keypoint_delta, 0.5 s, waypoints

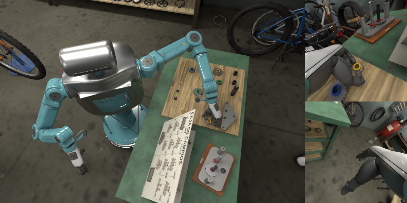R -435 1009 209, -3 100 9, 26 10 -96, 96, tips 15 -12 123, 21 106 124, 4 106 125. L 277 1011 424, -25 94 -24, -69 0 72, 17, tips 17 -25 106, 17 -70 107, 6 -44 74. Base. Camera 1026, -5 87 49, 100 6 0

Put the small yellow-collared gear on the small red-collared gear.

R500500500500500500500500500 L500500500505501495495501505t501495500i500506500m500500500 B500500500
